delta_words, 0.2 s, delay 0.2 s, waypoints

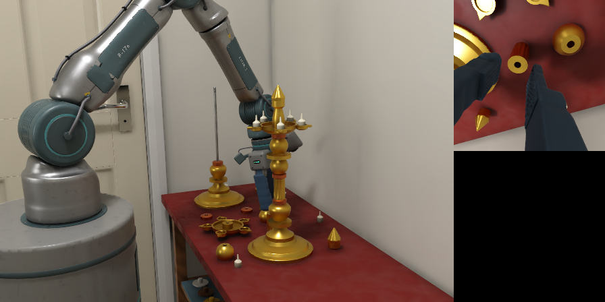R 109 446 1326, 15 99 -8, 46 0 89, 34. Base. Camera 520, -1 22 97, 100 3 0

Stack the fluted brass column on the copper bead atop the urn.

R down 10 near 1 B500500500
